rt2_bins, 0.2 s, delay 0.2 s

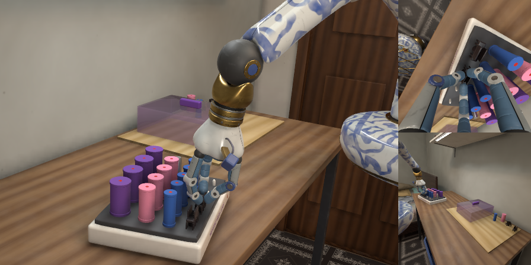R 370 506 84, 18 2 -98, 97 13 18, 16, tips 0 -8 146, 14 5 146, -23 10 147. Base. Camera 36 1164 445, 45 -84 -31, -87 -49 6

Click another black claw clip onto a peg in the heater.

0 127 127 136 128 128 128 199 128 121 129 131 130 129 126 130 129 128 128 128
